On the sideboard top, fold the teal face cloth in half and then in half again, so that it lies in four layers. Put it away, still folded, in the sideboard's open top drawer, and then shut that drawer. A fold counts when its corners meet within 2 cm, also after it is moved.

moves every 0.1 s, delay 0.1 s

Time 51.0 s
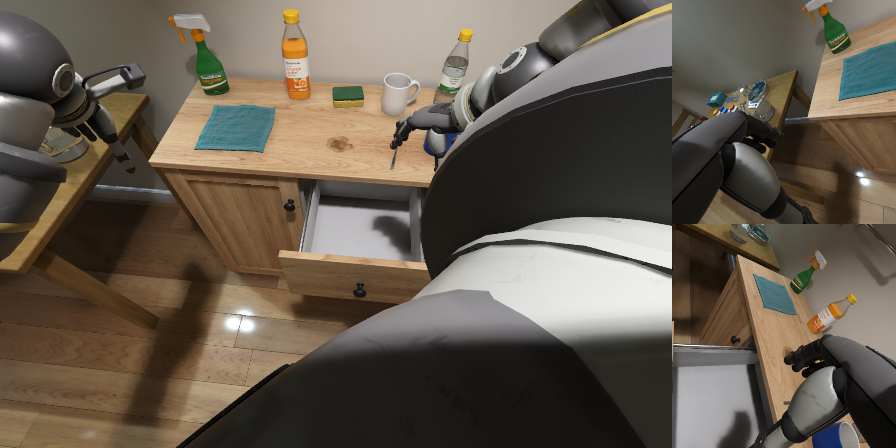C557 R534590343500600500436500577080t513490603i518589604m503590605r489590602l476588586e589480311 L418579337500600500564500423081t513510603i518411604m503411605r489410602l476412586e409569251

hold
R500500501
R500500505501501501500
R501500511503503502500
R502500518504505503500e512513499
R503501525505507503500e515518499
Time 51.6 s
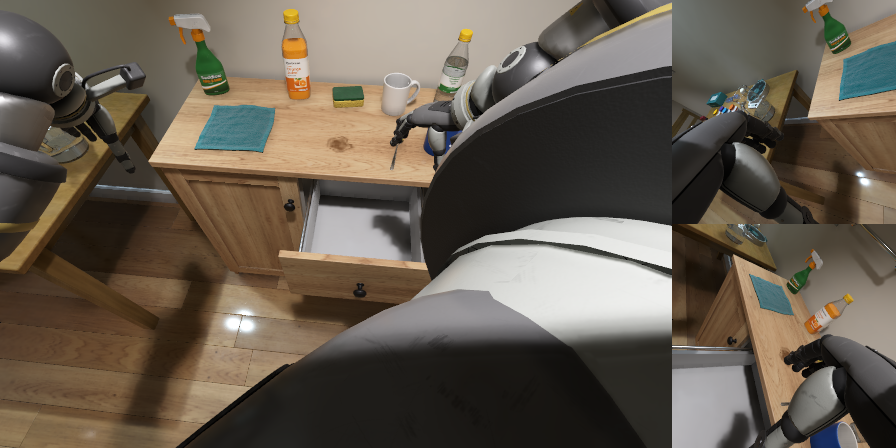C557 R534590345499600502438498578080t513490603i518589604m503590605r489590602l476588586e590481311 L418579337500600500564500423081t513510603i518411604m503411605r489410602l476412586e409569251

R504501532507509504500e517524500
R504502537508510505500e519529501
R504503541508511506500e519535503
R503506543507513506500e517541505
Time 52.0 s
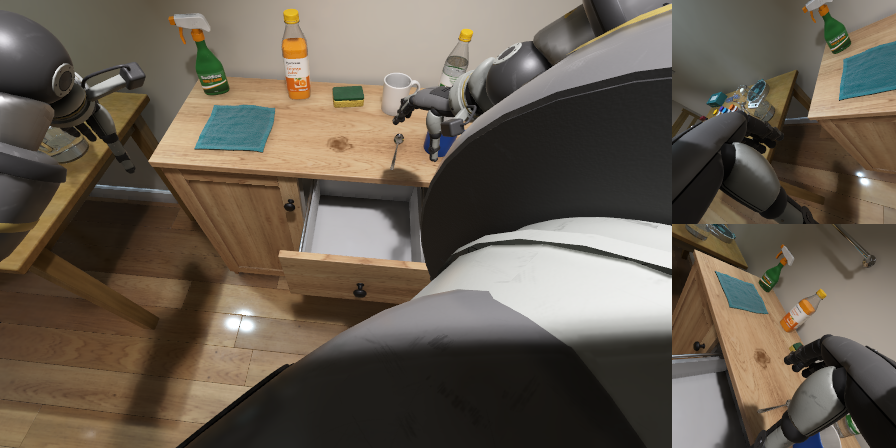C557 R536590359493599512448487585080t513490603i518589604m503590605r489590602l476588586e598491311 L418579337500600500564500423081t513510603i518411604m503411605r489410602l476412586e409569251

R501508545506514506500e513546508
R497510547505513506500e508549511
R493511546504513505500e501551515
R487513544503513505500e494550519
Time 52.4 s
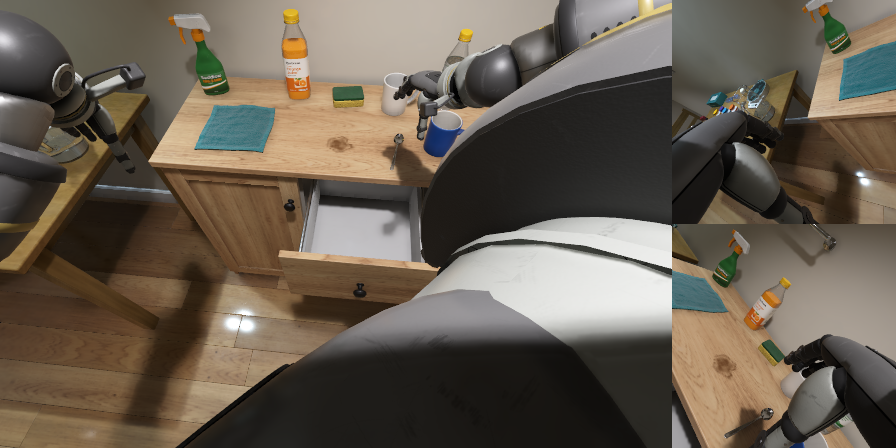C557 R536593378487597522467475591080t513490603i518589604m503590605r489590602l476588586e603510314 L418579337500600500564500423081t513510603i518411604m503411605r489410602l476412586e409569251

R478513543501511504500e484549523
R469511541499509503500e476546528
R460509538497508502500
R452501536497506501500e460533531
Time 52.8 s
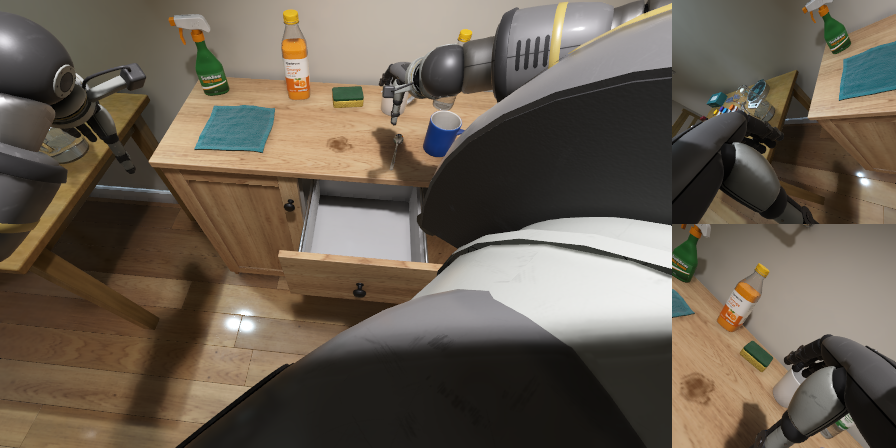C557 R527599397486596525485473595080t513490603i518589604m503590605r489590602l476588586e597531324 L418579337500600500564500423081t513510603i518411604m503411605r489410602l476412586e409569251

R446497530496504500500e454524531
R441488526496501500500e449515530
R438481522496499499500e447506528
R437474517497498498500e445498525
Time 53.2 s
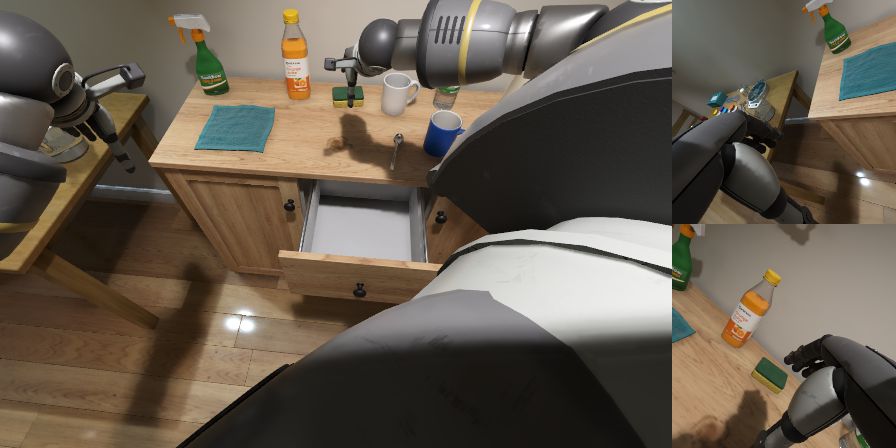C557 R504598410486597520490479597080t513490603i518589604m503590605r489590602l476588586e578543337 L418579337500600500564500423081t513510603i518411604m503411605r489410602l476412586e409569251

R439468512498497497500e446492521
R442464508498497496500e448486516
R447462504499496496500e451481513
R452460501499496496500e457478508
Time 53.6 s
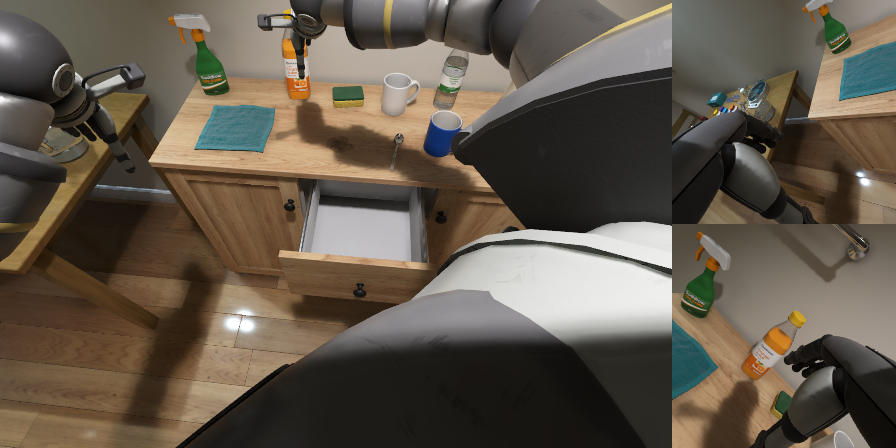C557 R478585416490598515486484598080t513490603i518589604m503590605r489590602l476588586e554539346 L418579337500600500564500423081t513510603i518411604m503411605r489410602l476412586e409569251

R460461499500496497500e462478505
R466464497500497497500e468479502
R473469496500498497500e474481500
R478475496501498498500e479485500
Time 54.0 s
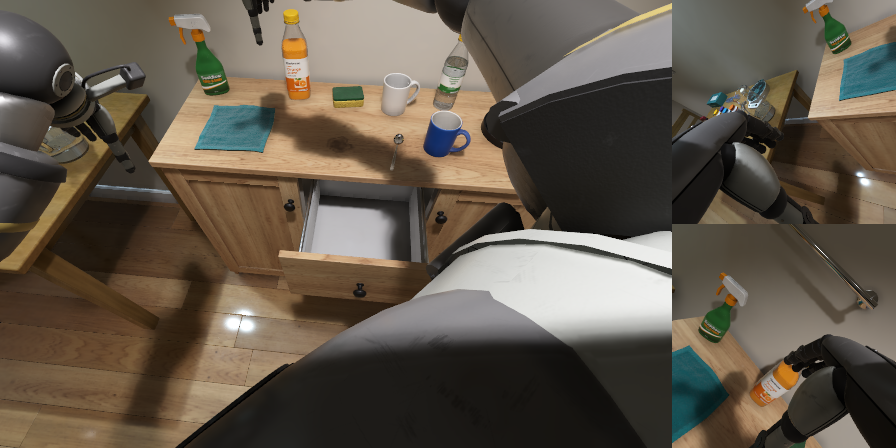C557 R459568416494599514479485597080t513490603i518589604m503590605r489590602l476588586e537530349 L418579337500600500564500423081t513510603i518411604m503411605r489410602l476412586e409569251

R485481497501498498500e486488499
R492489497
R497495499
hold
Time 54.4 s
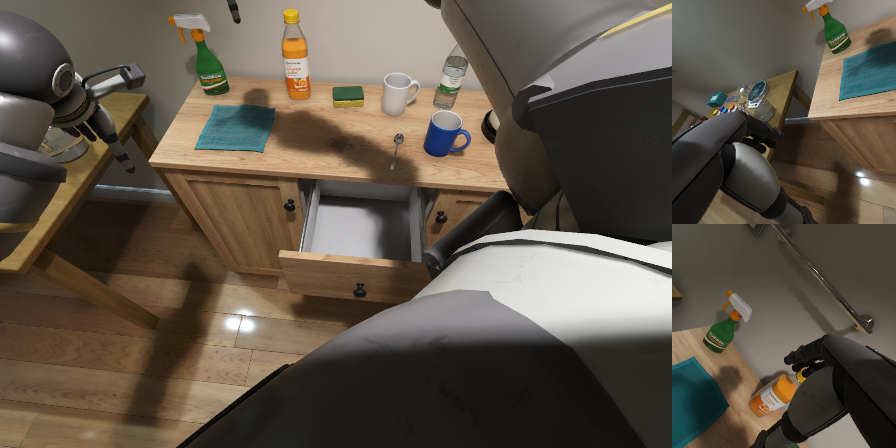C557 R453559414497599515477485596080t513490603i518589604m503590605r489590602l476588586e530525348 L418579337500600500564500423081t513510603i518411604m503411605r489410602l476412586e409569251

hold
R500500500
hold
R500504501 L500504500
R499511501e500509503 L500510501e498510501
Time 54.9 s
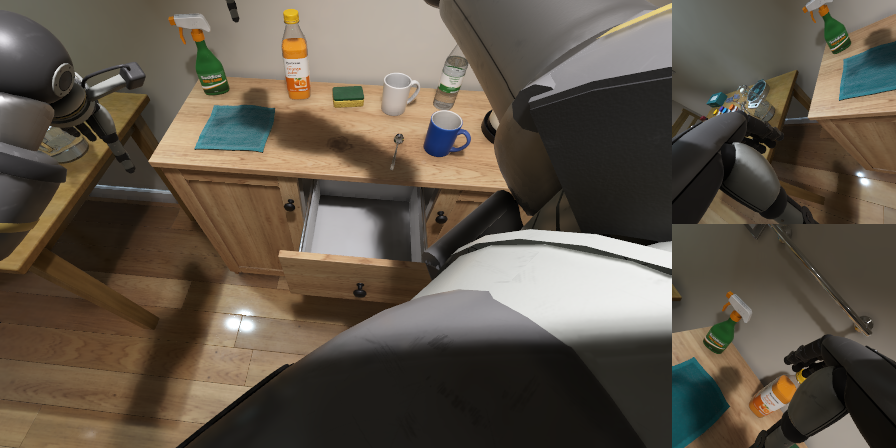C557 R452559414497599515477485596080t513490603i518589604m503590605r489590602l476588586e530525348 L418579337500600500564500423081t513510603i518411604m503411605r489410602l476412586e409569251

R499519501499500500500e501517507 L499518501499500499500e496519504
R499526502499500499500e503523509 L499524501e494527505
R499528502e504526510 L499527501e494530505
R500528500e504527511 L500527500e494531505
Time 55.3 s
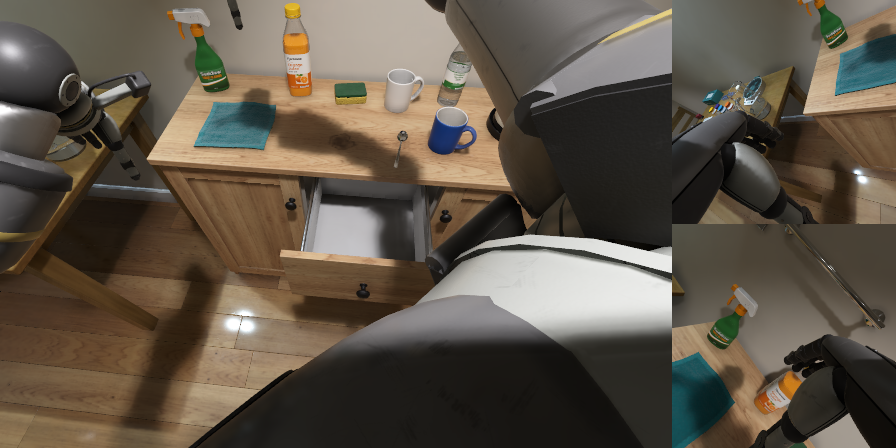C557 R454562412497599514476486596080t513490603i518589604m503590605r489590602l476588586e533526348 L420581335501600499564499423081t513510603i518411604m503411605r489410602l476412586e410571249

R500526500499500500500e504526511 L500526500499500500500e494530506
R500523501e504524511 L499524501e493528507
R499522501e504524512 L499522501e493528507
R500520500e504523512 L500519500e492528508
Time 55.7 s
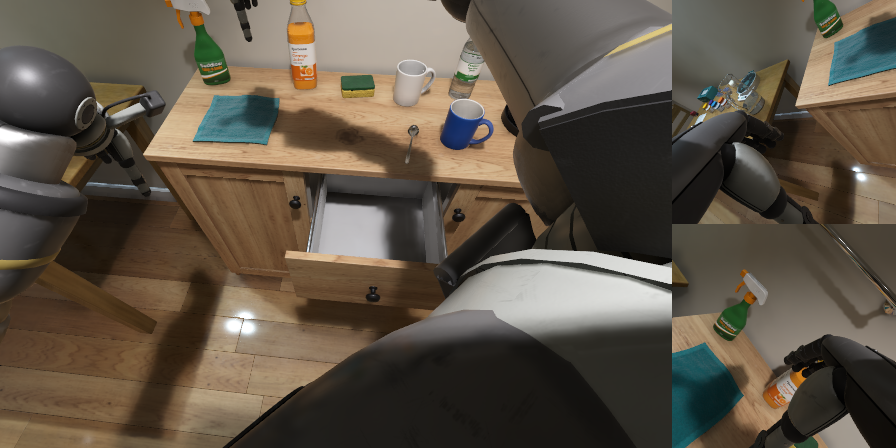C557 R459565406498599513476487596080t513490603i518589604m503590605r489590602l476588586e539528347 L425584329501600498564498423081t513510603i518411604m503411605r489410602l476412586e412575246

R500520500e504523512 L501520499500500499500e492528509
R500521501e504524512 L500521500e492529509
R500521500e504524512 L500520500e493529510
R500520500e503524512 L500520500e493529510
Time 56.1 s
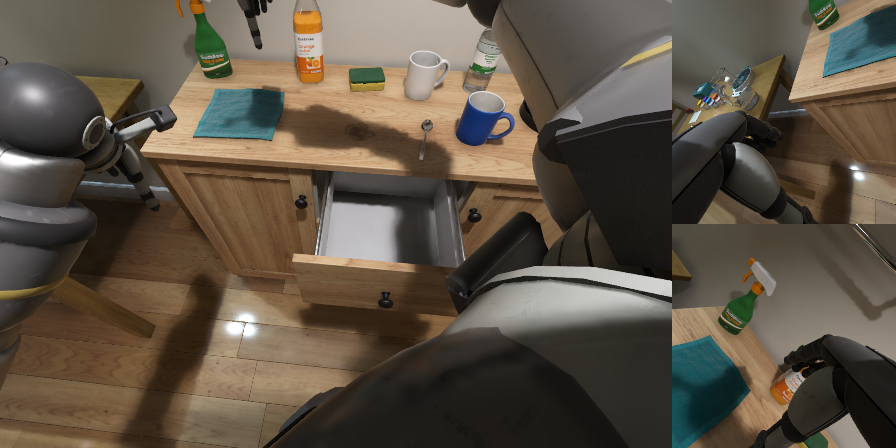C557 R465564399498599513477487596080t513490603i518589604m503590605r489590602l476588586e547529345 L431583322502600498564497423081t513510603i518411604m503411605r489410602l476412586e414578242

R500518500e503524512 L500518500e493528511
R500518500e503524512 L500519500e493528511
R501516499e504523511 L501517500500500501500e487522512
R501514499e504522511 L501515499501500501500e475510512
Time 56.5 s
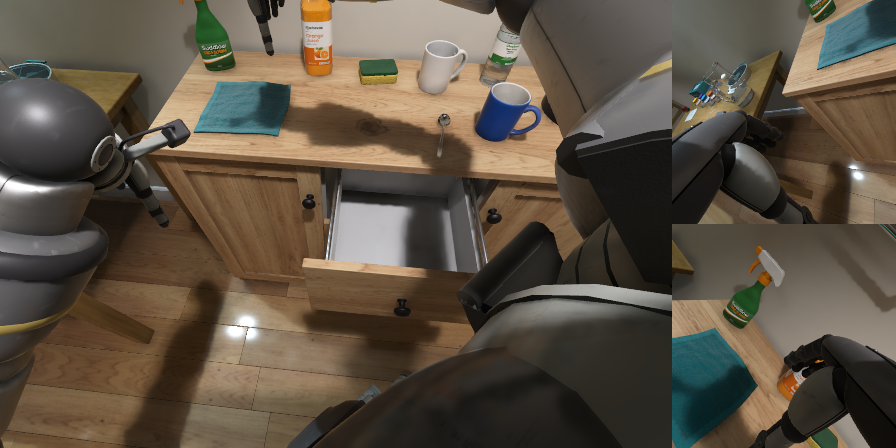C557 R471563392498599513477487596080t513490603i518589604m503590605r489590602l476588586e554529343 L437582315502600498564498423081t513510603i518411604m503411605r489410602l476412586e417580239

R501510498501500500500e504521511 L500511499501500501500e469502514
R501504498501500501500e504516509 L500506499e475499513
R501497499501500501500 L501500500501500501500e486496508
hold
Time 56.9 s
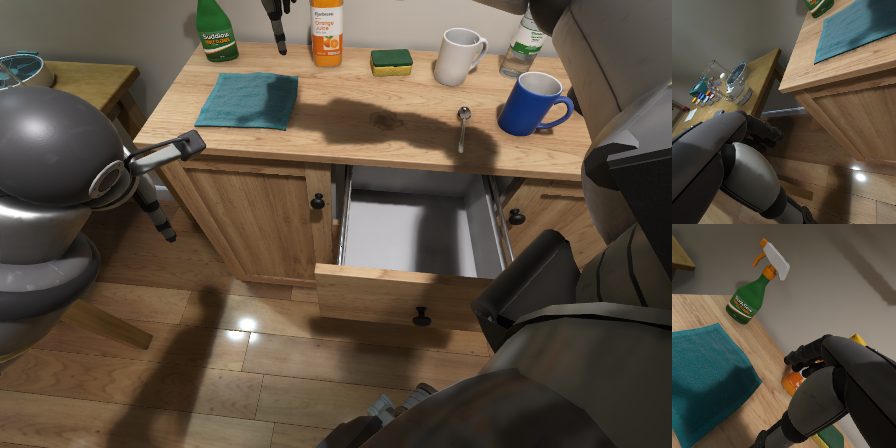C557 R477558384497599514477486596080t513490603i518589604m503590605r489590602l476588586e562528340 L443577307500600499564499423081t513510603i518411604m503411605r489410602l476412586e413573237

L501499499
L500503500499500499500
hold
Rt500502501i500498501m500498500r500498500l500499501 L499501500
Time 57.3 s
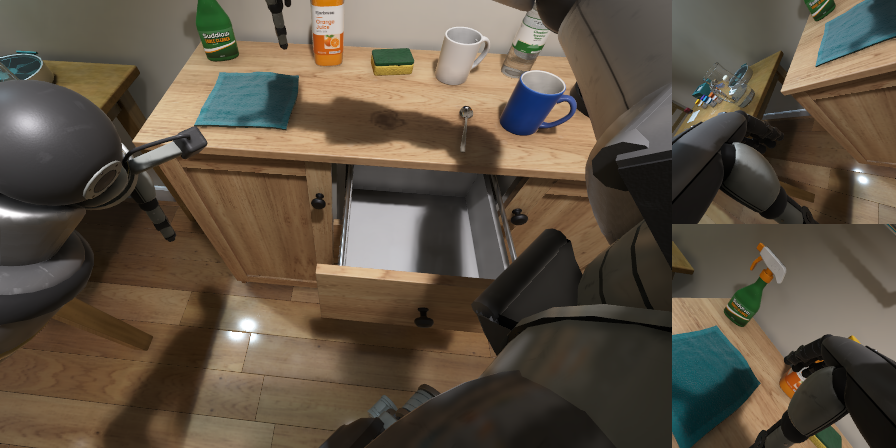C557 R477556384496599515477485596080t513490603i518589604m503590605r489590602l476588586e563528340 L443576307500600500564500423081t513510603i518411604m503411605r489410602l476412586e411572238

R499501503500501500500t500505501i500495501m500495500r500495500l500496502 L495501501500502500500
R496504509499502500500t500508501i500492501m500492500r500492500l500494503 L487503504501505500500
R490509517498505500500t500510500i500490500m500490500r500490500l500493504 L475505508501510500500
R487511525497507500500t500510500i500490500m500489500r500489500 L465505511501514501500
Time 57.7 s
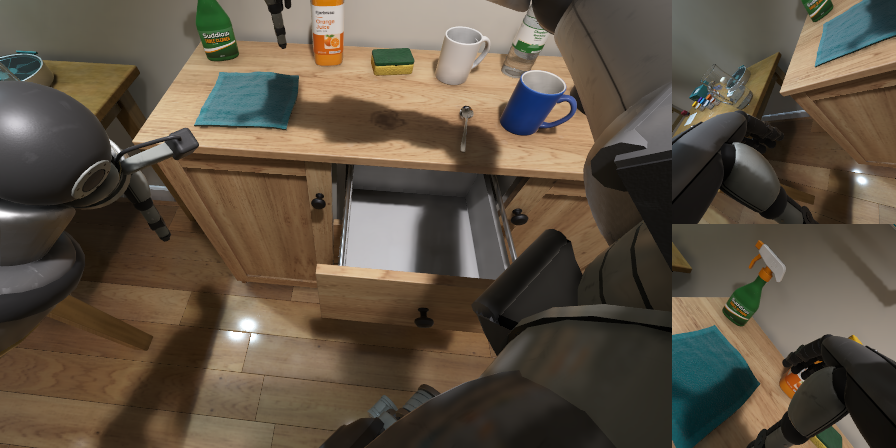C557 R477557385497599514478486596077t513494604i518584605m503585605r490585602l476584588e561528340 L441576308500600501561501421081t513510603i518411604m503411605r489410602l476412586e410572236

R484513532496509499500t500511500i500490500m500489500r500489500l501494503 L461506512502515501500
R482515536495511499500t500511500i500490500m500489500r500489500l501493502 L463506512502514501500
R482514533496510499500t500512500i500489500m500489500r500489500l500491501e459500502 L471505509502511501500
R485512528497508500500t500505500i500498500m500499500r500495500l500492500e464498500 L482502506501507500500
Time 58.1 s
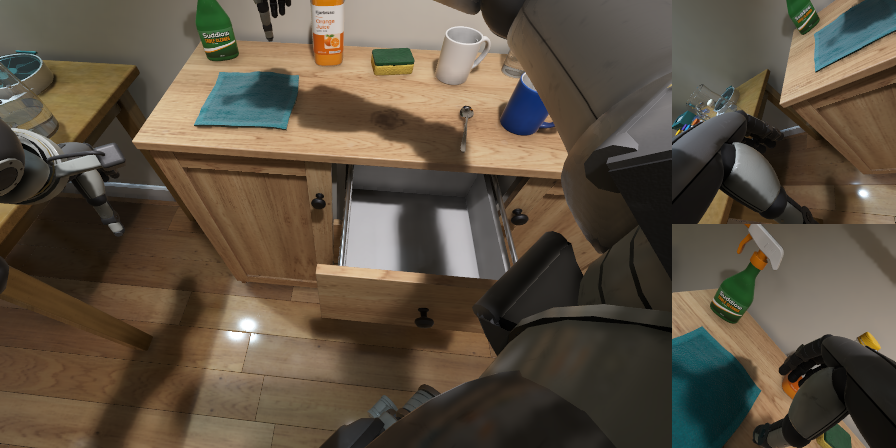C557 R470562398499600508491492599051t513507604i518571605m503571605r490571602l477576591e547530342 L425579313499600503543503410081t513510603i518411604m503411605r489410602l476412586e403569226

R491507520499506500500t501518497i500491499m500495499r500495500l500492500 L492501502
R495505512499504500500t500499500i500498500m500498500r500498500l499500500 L498500501501501500500
R497503506t500501500i500497500m500495500r500497500l500498500 L500501500
Rt500509498i500493499m500496499r500499500l500498500
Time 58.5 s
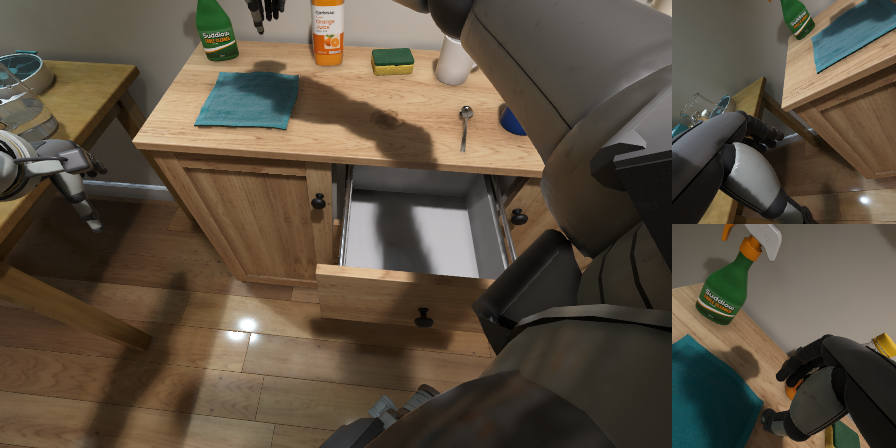C557 R466566407500600505500495600030t513521603i518562605m503565605r490564602l477567592e535530342 L420579314499600504537504407081t513510603i518411604m503411605r489410602l476412586e401569224

Rt500499500i500499500m500499500l500499500
Ri500501500m500499500l500498500
Rm500500501
Rt500497501
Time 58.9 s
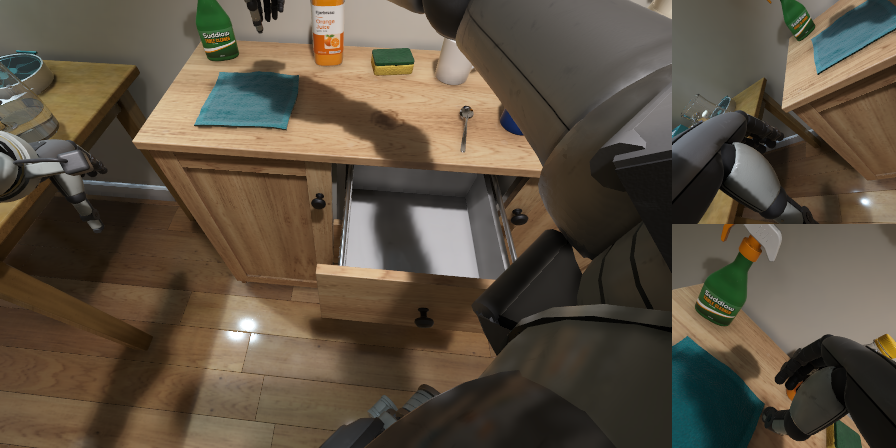C557 R465566407500600505501495600029t513519604i518560605m503563605r490563602l477566592e534530342 L421579314499600505537505407081t513510603i518411604m503411605r489410602l476412586e401569223

L500501500499500500500
R501501501 L501501500
hold
hold
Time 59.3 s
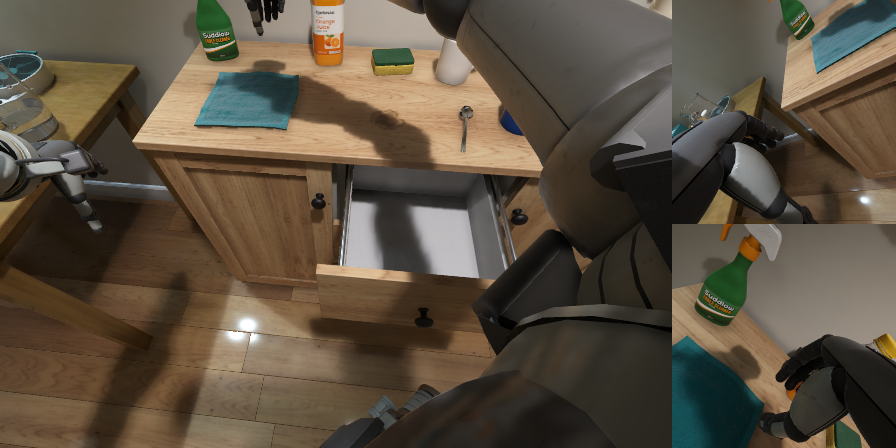C557 R465566408500600505501495600033t513516605i518562605m503562605r490563602l477564592e534530342 L421579314499600504537504407081t513510603i518411604m503411605r489410602l476412586e401569224

hold
R499506500 L500505501
R499516501499500499500e500513506 L499515501499500499500e495511502
R499523501e503522511 L499521500e492521505
R499520502e506522513 L499519501e491524507
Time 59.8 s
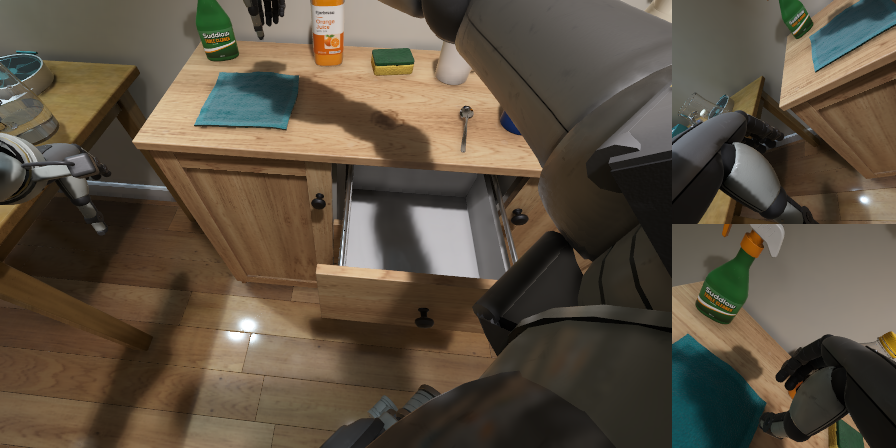C557 R466567407500600504500496600033t513516605i518562605m503562605r490563602l477564592e534531342 L421581314499600503537503407081t513510603i518411604m503411605r489410602l476412586e401569224

R500501500501500501500e507510509 L500504501501500501500e494514507
R502489497 L502493498502500502500
R501492498501500501500 L501494498
L500501500
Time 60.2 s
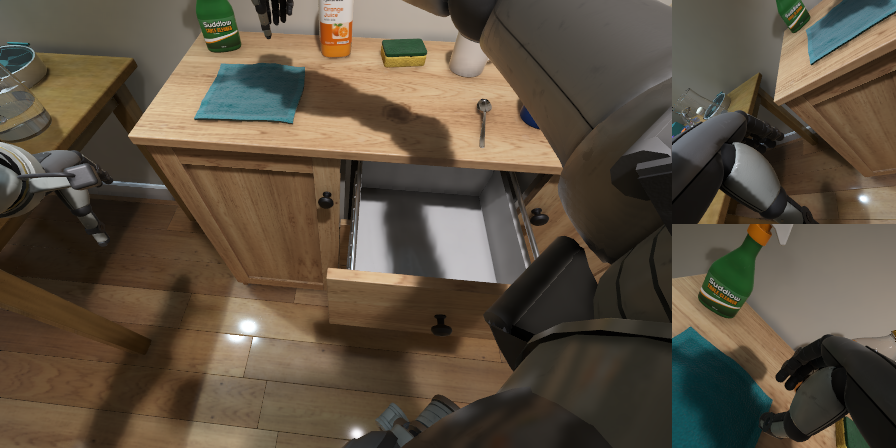C557 R470564402500600505501495600033t513516605i518562605m503562605r490563602l477564592e541530341 L425578309498600504537504407081t513510603i518411604m503411605r489410602l476412586e402569221

hold
hold
R500498499 L500500500
L500503500
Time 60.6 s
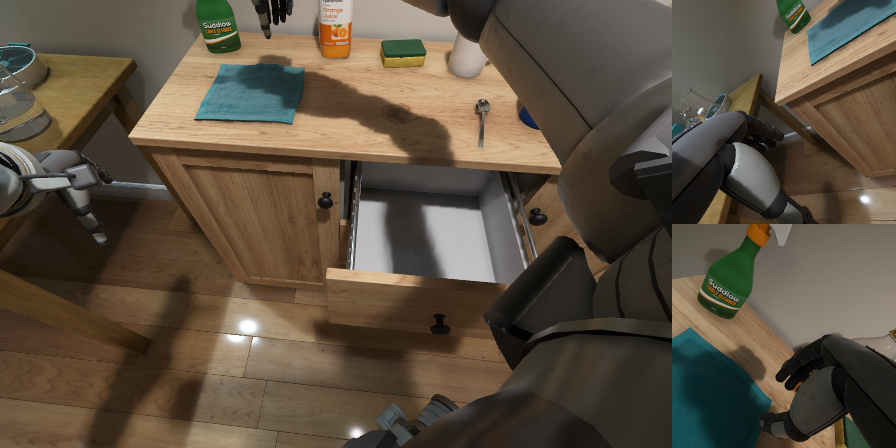C557 R470565403500600505501495600033t513516605i518562605m503562605r490563602l477564592e541530341 L425578309498600504537504407081t513510603i518411604m503411605r489410602l476412586e403569221

R500502500
Re501503502 Le498504502
hold
hold
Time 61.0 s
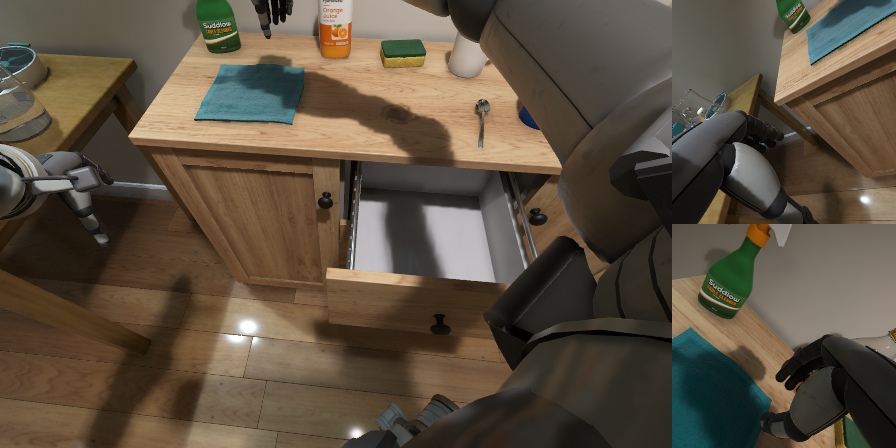C557 R470564402500600505501495600033t513516605i518562605m503562605r490563602l477564592e541530341 L425579309498600504537504407081t513510603i518411604m503411605r489410602l476412586e403570221

hold
hold
R497506505500500501500
R493512511499501502500
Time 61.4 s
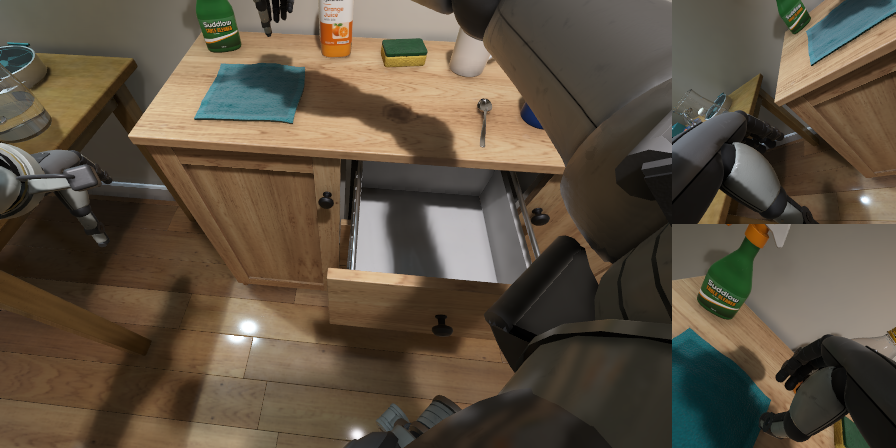C557 R470563402500600505501495600033t513516605i518562605m503562605r490563602l477564592e542530341 L425578309498600504537504407081t513510603i518411604m503411605r489410602l476412586e403570221

R488519519498501504500
R485527526498501506500
R483532530498502507500
R482530530499502507500
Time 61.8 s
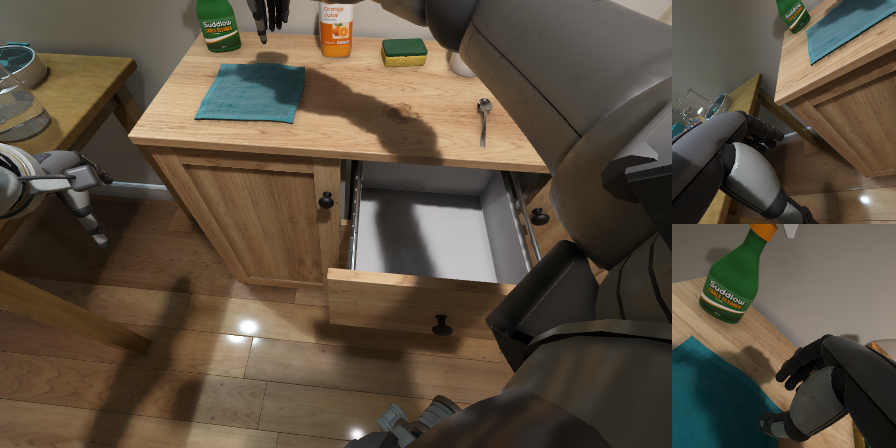C557 R465571409494600502502498600033t513516605i518562605m503562605r490563602l477564592e534533340 L425578308498600504537504407081t513510603i518411604m503411605r489410602l476412586e403570221

R486522522499501505500
R492514514500501504500
R497506507
R499503502
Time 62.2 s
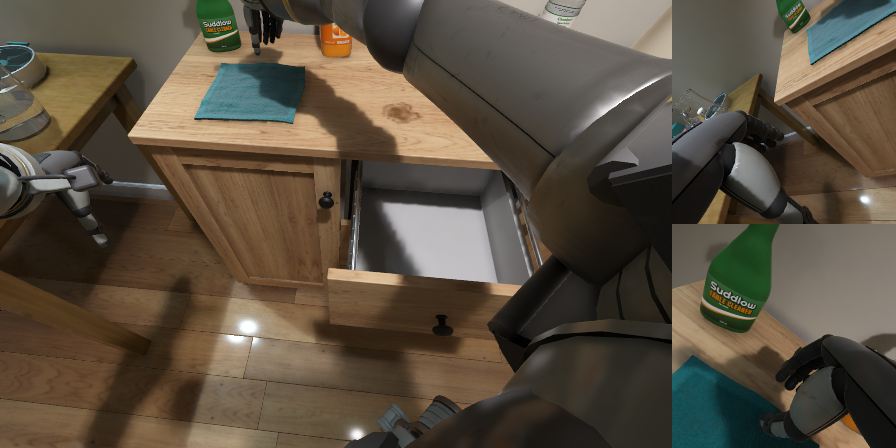C557 R459581419486599500504500600033t513516605i518562605m503562605r490563602l477564592e518536336 L425578308498600504537504407081t513510603i518411604m503411605r489410602l476412586e403570221

hold
hold
R500506501
R501514502500500501500
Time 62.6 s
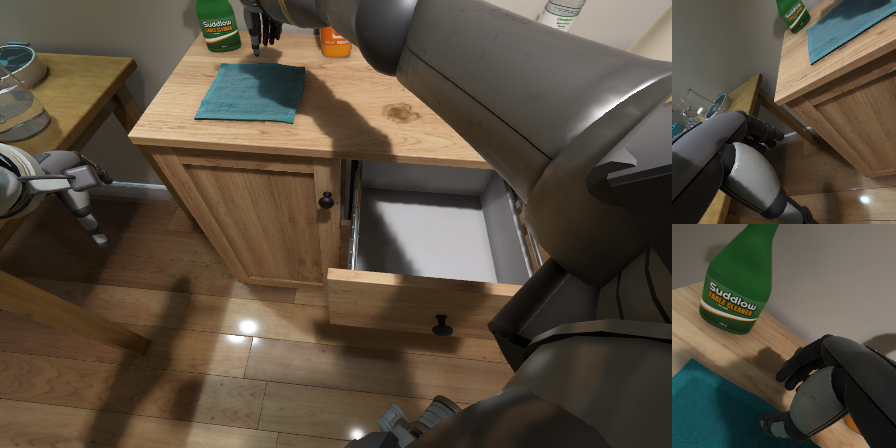C557 R459582419486599501505500600033t513516605i518562605m503562605r490563602l477564592e517536336 L425578308498600504537504407081t513510603i518411604m503411605r489410602l476412586e403570221

R500522503500499501500
R501524503500499501500
R500520501
R500513501
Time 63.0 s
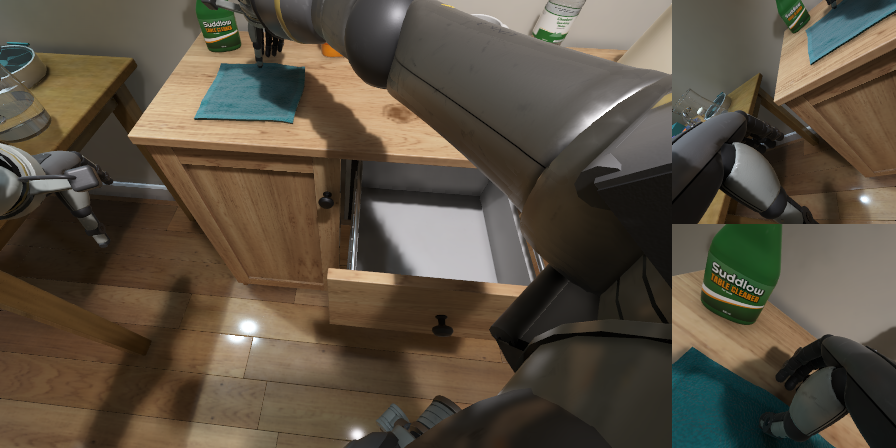C557 R459590420485599501504500600033t513516605i518562605m503562605r490563602l477564592e514540334 L425578308498600504537504407081t513510603i518411604m503411605r489410602l476412586e403570221

R500506501
R500505500
hold
Rm500501500
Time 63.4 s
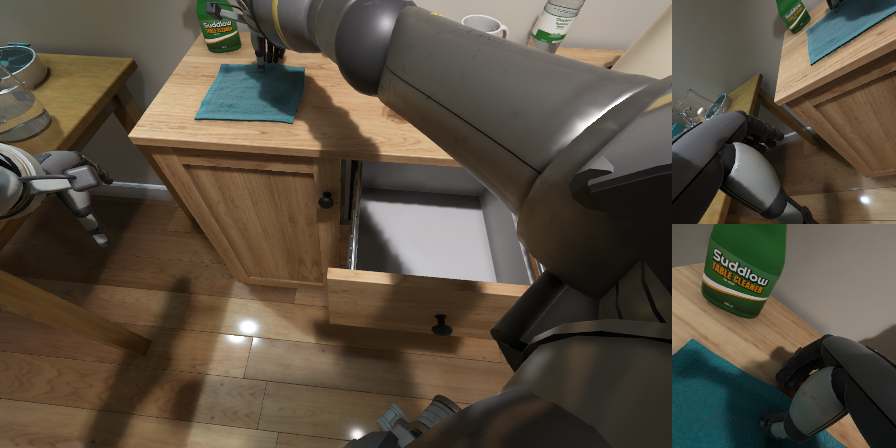C557 R459592421484599501504500600033t513516605i518562605m503562605r490563602l477564592e512541334 L425578309498600504537504407081t513510603i518411604m503411605r489410602l476412586e403570221

Rt500502500i500499500m500498500r500498500l500498500
Rt500505500i500496500m500495500r500495500l500495500
Rr500495500l500495500
Rt500505500i500496500m500495500r500495500l500495500
Rt500506500i500496500m500495500r500495500l500495500
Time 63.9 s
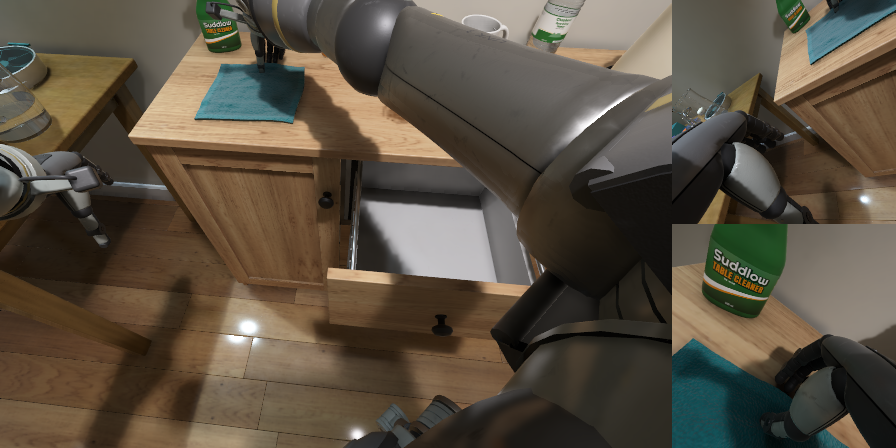C557 R459592421484599501504500600029t512517605i518559605m504558605r490559602l477560592e512541334 L425578309498600504537504407081t513510603i518411604m503411605r489410602l476412586e403570221

Ri500496500m500495500r500495500l500495500
Rt501501500i500496500m500495500r500495500l500495500
Ri500496500m500495500r500495500l500495500
Ri500496500m500495500r500495500l500495500
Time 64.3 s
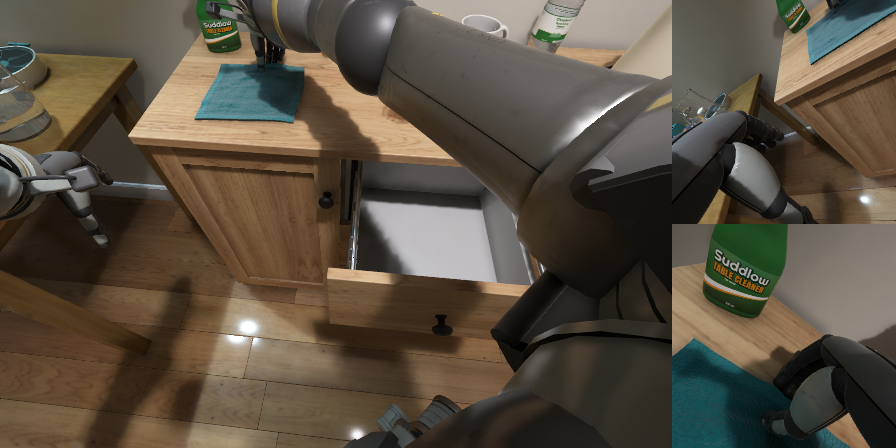C557 R459592421484599500504500600023t512518605i518555605m504553605r490553602l476554592e512541334 L425578309498600504537504407081t513510603i518411604m503411605r489410602l476412586e403570221

Ri500495500m500495500r500494500l501495500
Ri500495500m500495500r500494500l501495500
Ri500495500m500495500r500494500l500495500
Ri500495500m500495500r500494500l500495500
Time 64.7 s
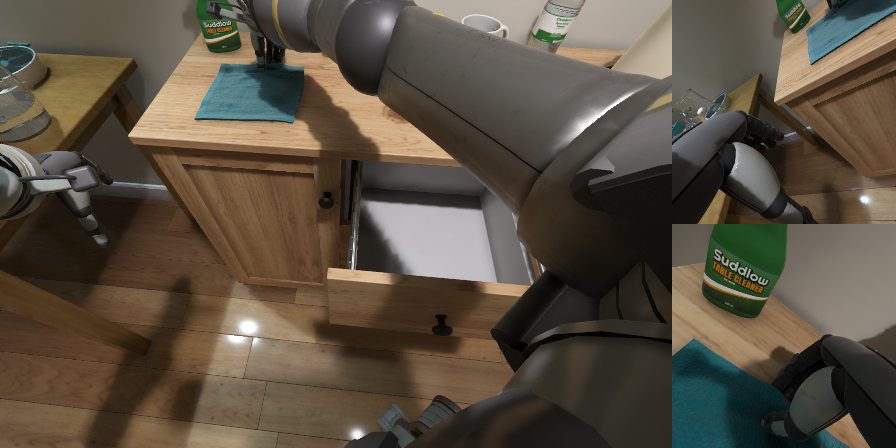C557 R459592421484599501504500600018t512517605i518549605m504547605r490547603l477548592e512540334 L425578309498600504537504407081t513510603i518411604m503411605r489410602l476412586e403570221

Ri500495500m500495500r500494500l500495500
Ri500495500m500495500r500495499l500495500
Ri500494499m500495500
Ri500494499m500497500
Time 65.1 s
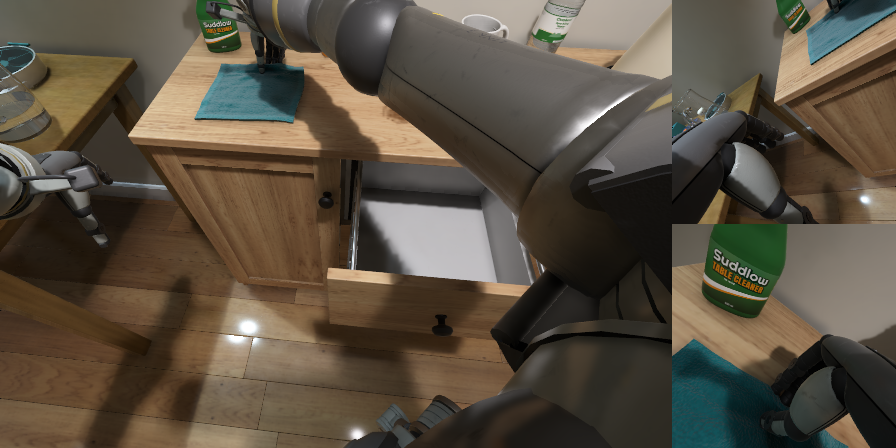C557 R459592421484599501504500600012t512517605i518544606m504541605r489540603l476542592e512540334 L425578309498600504537504407081t513510603i518411604m503411605r489410602l476412586e403570221

Rt501511499i500497499
Rt501518496i499496498m500498498
Rt502522495i499495498m500497498
R500503500t501518495i499494497
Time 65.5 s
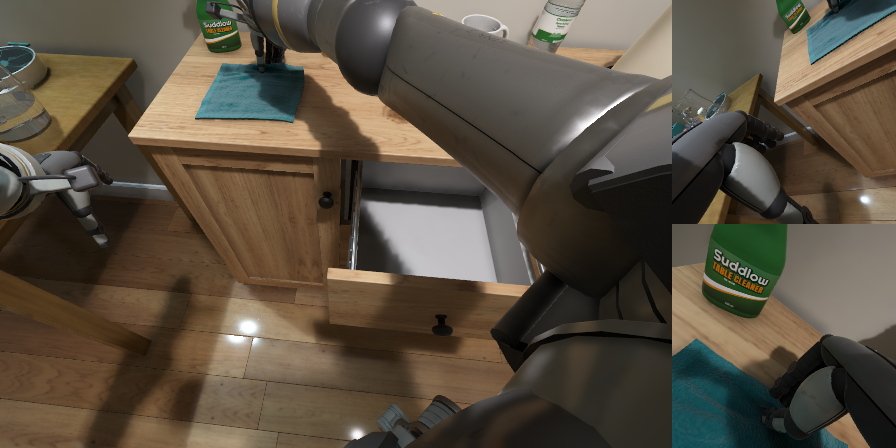C557 R459592421484599501504500600003t513522604i518539604m504538605r489538602l476540592e512541334 L425578309498600504537504407081t513510603i518411604m503411605r489410602l476412586e403570221

R500498499
R500492496500500498500t501516495i499492497m501496498
R499484488500500496500t501516495
R498479479500500494500e524491509
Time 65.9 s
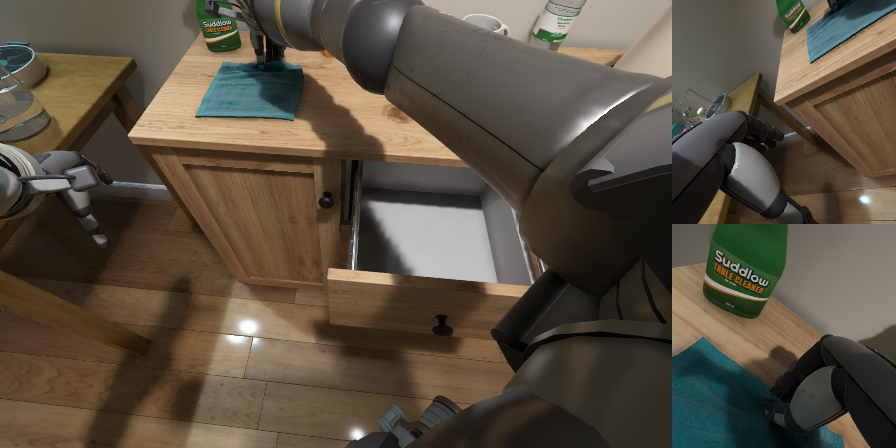C557 R459591420485599500504500600001t513526604i517540605m503538605r489538602l476540592e515540334 L426578308498600504537504407081t513510603i518411604m503411605r489410602l476412586e403570221

R498484470499501492500
R498492462499501492500m500495498
R498500459499501494500
R498504460500501496500
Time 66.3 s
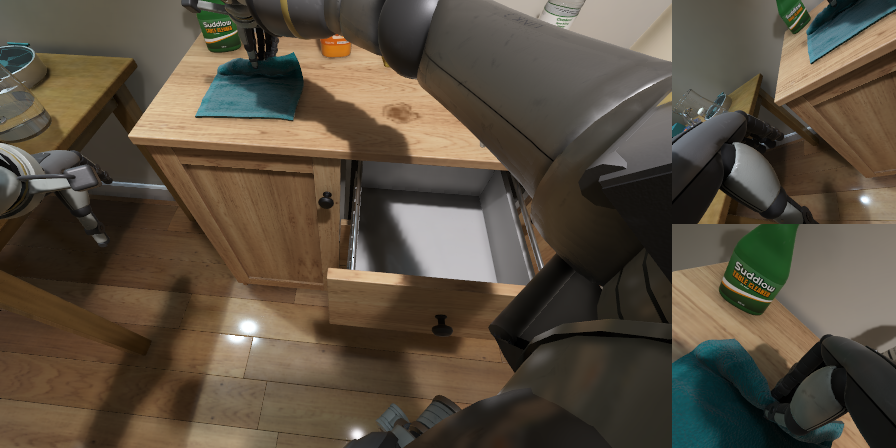C557 R458584408496600500504500600001t513525604i515540605m503538605r489538602l476540592e525538338 L425578309498600504537504407081t513510603i518411604m503411605r489410602l476412586e403570221

R498506462500501497500t502517495i501491496
R498506465
R498505467e510501501
R499504468499500500500
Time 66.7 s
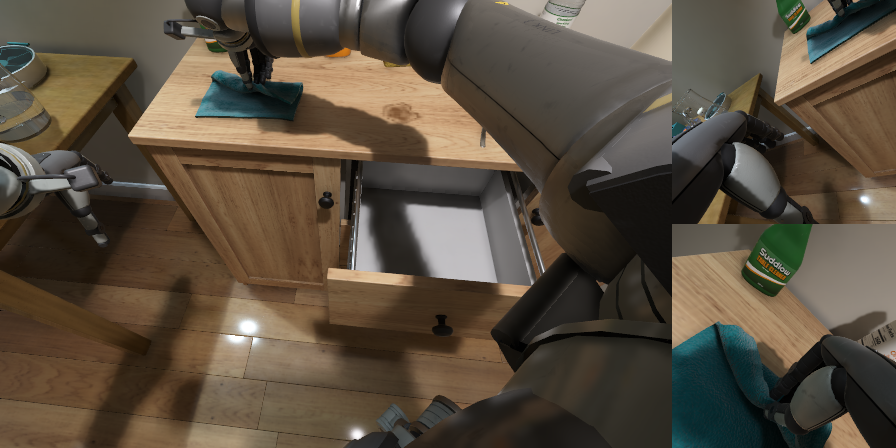C557 R458586391500600501506499600001t513526604i517540605m502538605r489538602l476540592e532540339 L425578308498600504537504407081t513510603i518411604m503411605r489410602l476412586e403570221

R499502475
R499503483
R499502492
hold
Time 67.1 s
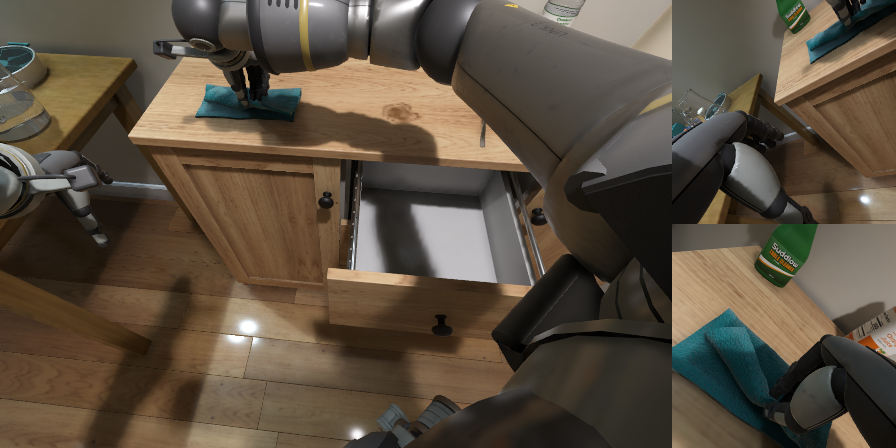C557 R458587380500600500506500600001t513526604i517540605m502538606r489538602l476540592e535541339 L425578309498600504537504407081t513510603i518411604m503411605r489410602l476412586e403570221

R500500500
hold
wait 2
R500497503
R500493507
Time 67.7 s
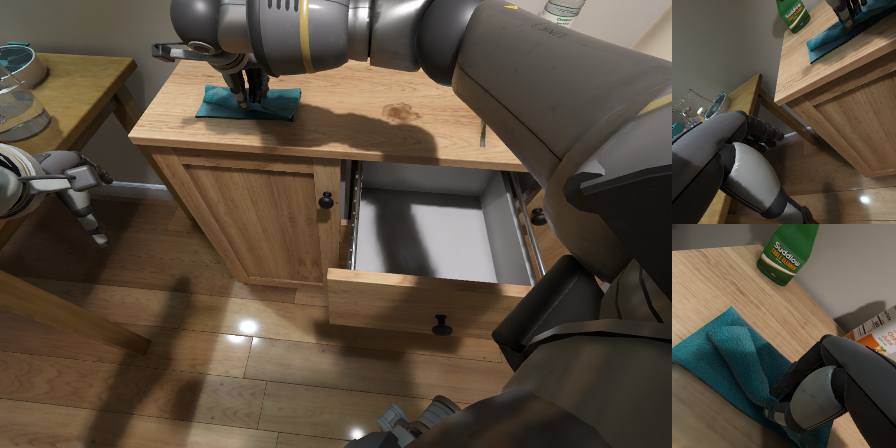C557 R458587380500600500506500600001t513526604i517540605m502538606r489538602l476540592e535541339 L425578308498600504537504407081t513510603i518411604m503411605r489410602l476412586e403570221

R501488514
R502488519
R502496518500501500500
R501506511
